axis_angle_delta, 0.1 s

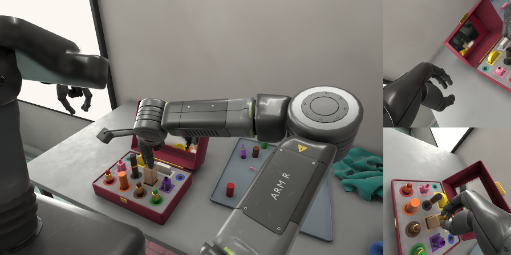R 434 33 122, 3 -2 -100, 78 63 1, 7, tips 14 34 125, 23 56 125, 6 56 126, -10 43 56, -22 42 51. L 483 298 223, 0 0 -100, -90 45 0, 21, tips 15 -29 124, 24 -65 125, 6 -65 126, -10 -40 66, -22 -39 60. Base. Camera -7 -254 559, 80 29 -53, 34 -94 0

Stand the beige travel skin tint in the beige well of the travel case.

right position: 0.0 0.0 -0.8; rotation: -0.58 -0.52 0.62 0.5; gripper: 0.0; thumb: 0.1 1.2 -0.4; index: -0.1 -0.6 -0.2; middle: 0.0 -0.7 -0.3; ring: 0.0 0.0 0.0; little: 0.0 0.0 0.0
left position: 0.0 0.0 0.0; thumb: 0.0 0.0 0.0; index: 0.0 0.0 0.0; middle: 0.0 0.0 0.0; ring: 0.0 0.0 -0.1; little: 0.0 0.0 0.0
base: 0.0 0.0 0.0
